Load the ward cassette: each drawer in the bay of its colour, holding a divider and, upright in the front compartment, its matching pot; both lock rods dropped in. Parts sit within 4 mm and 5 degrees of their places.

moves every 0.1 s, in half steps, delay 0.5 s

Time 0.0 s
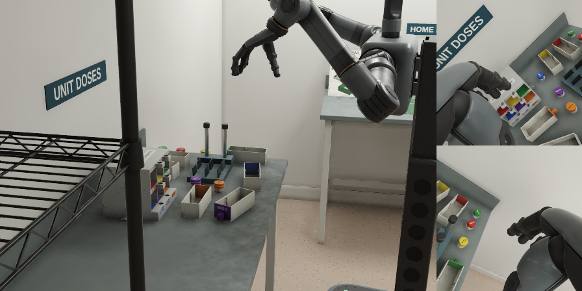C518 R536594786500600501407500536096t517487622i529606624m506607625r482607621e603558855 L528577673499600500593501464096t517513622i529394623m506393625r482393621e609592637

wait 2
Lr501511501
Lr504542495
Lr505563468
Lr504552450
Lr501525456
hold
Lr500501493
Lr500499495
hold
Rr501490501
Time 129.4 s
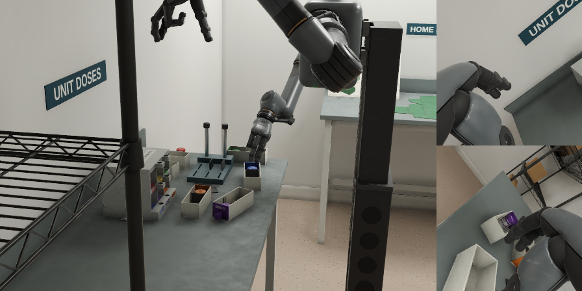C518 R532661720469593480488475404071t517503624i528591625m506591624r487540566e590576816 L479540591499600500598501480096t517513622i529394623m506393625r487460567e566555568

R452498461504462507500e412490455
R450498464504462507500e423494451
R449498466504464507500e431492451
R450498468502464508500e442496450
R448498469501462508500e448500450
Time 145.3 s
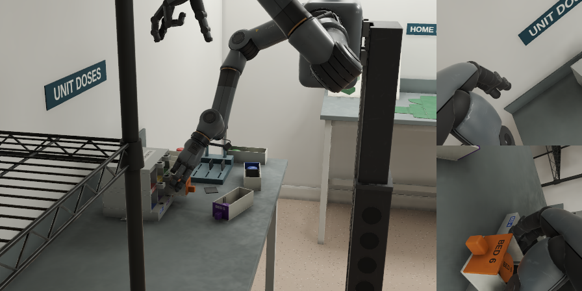C518 R468671687450586511480501402072t516503624i528591625m506591625r487540564e521573770 L479540591499600500598501480096t517513622i529394623m506393625r487460567e565555568

R543508503500502500500e507508508
R529510512e509508514
R516512529e512506523
R512516542e517506532
R508514544
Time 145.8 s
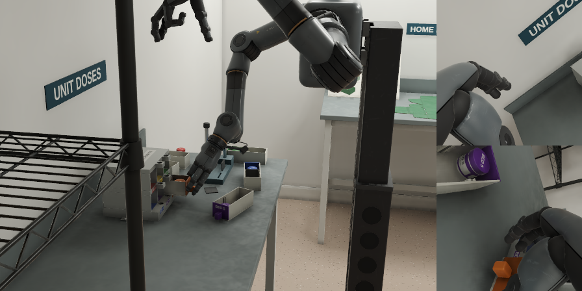C518 R483673685450586512478501402072t516502624i528591625m506591625r487540566e523574772 L479540591499600500598501480096t517513622i529394623m506393625r487460567e565555568

R507512534
R504508520
hold
hold
hold
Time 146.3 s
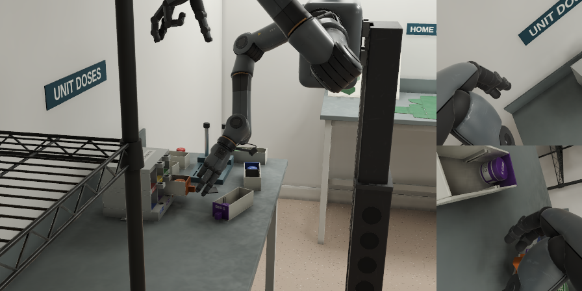C518 R489676691450586512478501403072t516502624i528591625m506591625r487540566e526576777 L479540591499600500598501480096t517513622i529394623m506393625r487460567e565555568

R496500501501500502500
R490500503500500506500
R489500504501500508500
R490500503503500510500
R488500502503500510500
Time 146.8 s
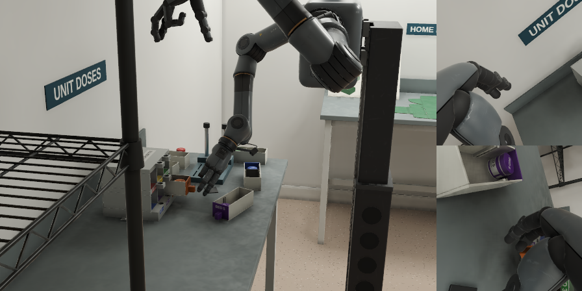C518 R490677695451586512478501403072t516502624i528591625m506591625r487540566e528577780 L479540591499600500598501480096t517513622i529394623m506393625r487460567e565555568

R488500502501500510500
R489500504501502510500
R489500504501502508500
R489502504502500508500
R489502504503500510500
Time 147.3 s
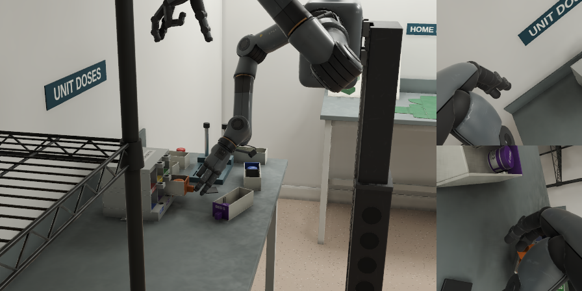C518 R488677696445583513478500403072t516502624i528591625m506591625r487540566e529579780 L479540591499600500598501480096t517513622i529394623m506393625r487460567e565555568

R490500501501500510500
R490500501501500508500e498502494
R490500503502500508500
R490500503502500508500
R494500502
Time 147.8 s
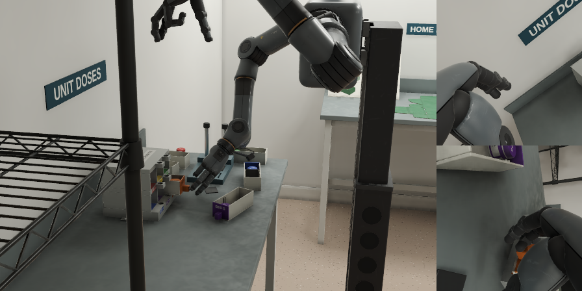C518 R484677697439578515477500403072t516502624i528591625m506591625r487540566e530581780 L479540591499600500598501480096t517513622i529394623m506393625r487460567e565555568

hold
hold
R512496498t500502500i500497500m500497500
R525492494t500507500i499492500m500492500
R530488495t500511500i499488500m500488500
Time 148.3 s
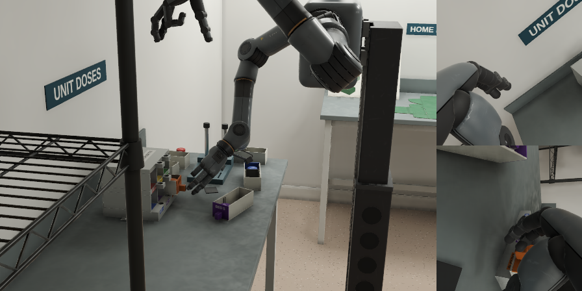C518 R482677697433573516477500403072t516502624i528591625m506591625r487540566e530582779 L479540591499600500598501480096t517513622i529394623m506393625r487460567e565555568

R525486494t500511500i499488500m500488500
R509480489t500510500i499488500m500488500
R490476482t500509500i499488500m500488500
R471480469501500502500t500509500i499495500m500494500
R462492462t500510500i499495500m500494500e482498464
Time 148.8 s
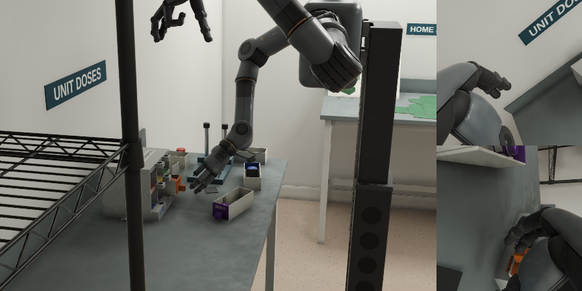C518 R485676696433573516477500403063t516506624i527585625m506586625r487540566e530582779 L479540591499600500598501480096t517513622i529394623m506393625r487460567e565555568

R467502464t501504499i500496499m500496499e486504464
R477508474t500501500i500497500m500497500e493508473
R489506487498500501500t500501500i500499500m500499500e499506485
Rt501510498i500496499m500496498r500500499
Rt500502500i500499500m500501500r500500501
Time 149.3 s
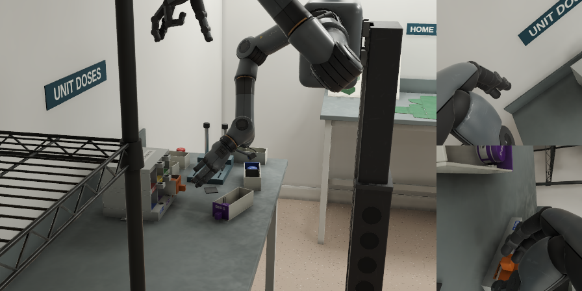C518 R483671691433572516477500403032t517521624i526570625m506570625r487540566e529580778 L479540591499600500598501480096t517513622i529394623m506393625r487460567e565555568

Ri500501500m500501500
R498500501t499497501r500500501
R491504499500498500500
R485508499
R483510499501498497500
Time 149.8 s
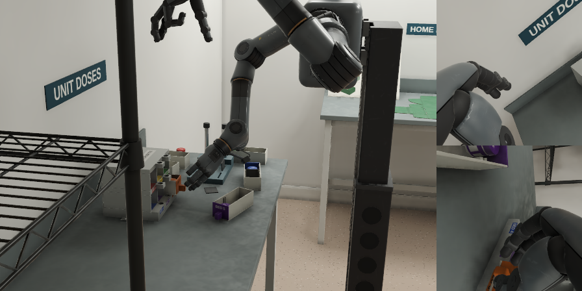C518 R479672687432572516477499403019t517529623i525565624m506564624r487540566e527581772 L479540591499600500598501480096t517513622i529394623m506393625r487460567e566554568

R484512501501496497500
R481510500
R485508499
R491504499
hold
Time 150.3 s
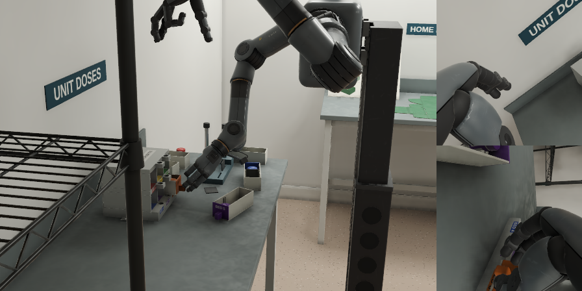C518 R477674687432572515478500402023t517527624i525567624m506566624r487540567e527582771 L479540591499600500598501480096t517513622i529394623m506393625r487460567e566555568

hold
hold
hold
Rt500506500i500496500m500496500
hold
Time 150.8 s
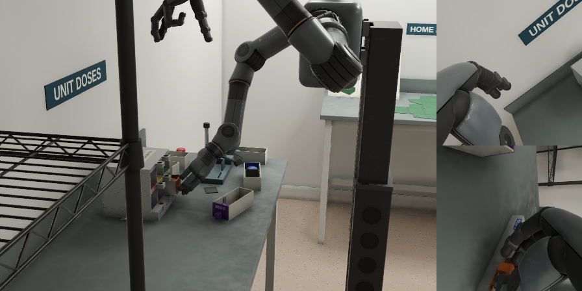C518 R473676686433573514480500402023t517527624i525567624m506566624r487540567e527583770 L479540591499600500598501480096t517513622i529394623m506393625r487460567e566555568

Rt500506500i500496500m500496500
R501500502500498500500t500505500i500496500m500496500
Rt500505500i500496500m500496500
R500500500t501500500i500495500m500501500
Rt501503499i500499500m500499500r500500499
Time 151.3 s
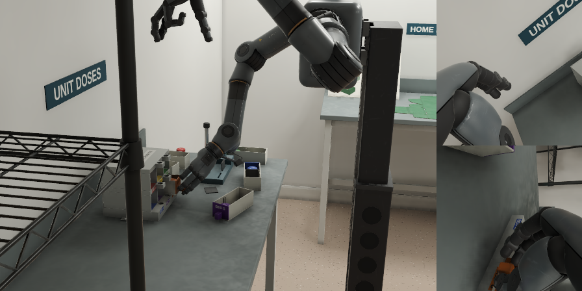C518 R473676686433573514480500402019t516530624i525565625m506565624r487540567e527583770 L479540591499600500598501480096t517513622i529394623m506393625r487460567e566555568

Rt501508498i500498499m500497499r500500498
Rt501510497m500496499r500500497
Rr500500497
R506500500t501509497i500495498m500495498r500500497
R518500496t501508498r500500497
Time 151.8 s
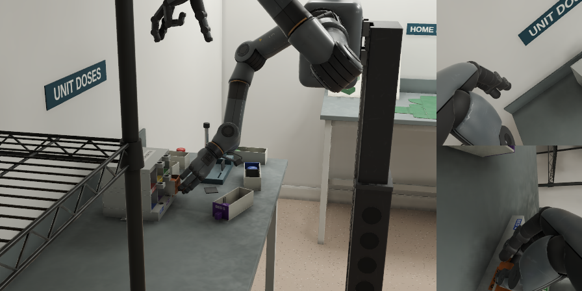C518 R473676687433573514480500402012t516533624i525560625m506562625r487540567e527583770 L479540591499600500598501480096t517513622i529394623m506393625r487460567e566555568

R528502495i500495499r500500497
R532502494e500500500
R532500494i500496499r500500497
R529500493
R523502494
